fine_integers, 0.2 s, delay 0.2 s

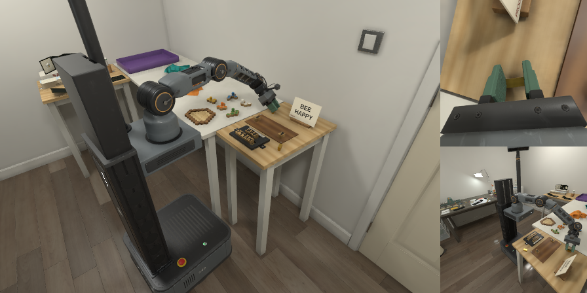R 713 -85 34, 20 -65 -73, -96 -29 -1, 29. Base. Camera -315 -840 702, 51 63 -59, 75 -66 -5
71277,-8502,3407,20662,-15386,8232,2891,0,0,0

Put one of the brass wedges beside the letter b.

68401,-9733,6854,20431,-15655,8019,0,2,0,-2
